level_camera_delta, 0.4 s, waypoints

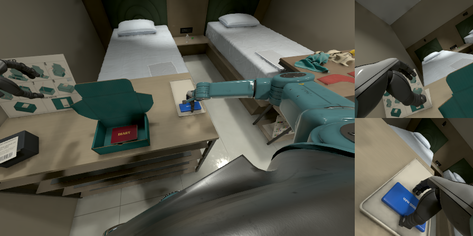R 80 543 506, 0 100 0, -18 0 98, 78, tips 15 1 124, 21 94 125, 4 94 125. L -453 239 310, 2 85 53, 35 49 -80, 57, tips 15 -11 124, 21 -83 126, 4 -83 125. Base. Head -27 53. Camera 562, 0 80 60, 100 0 0

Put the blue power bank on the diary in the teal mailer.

R500500497500500500476t500513500i500488500m500488500 L500500500500500500501t500500500i500500500m500500500 B500500500
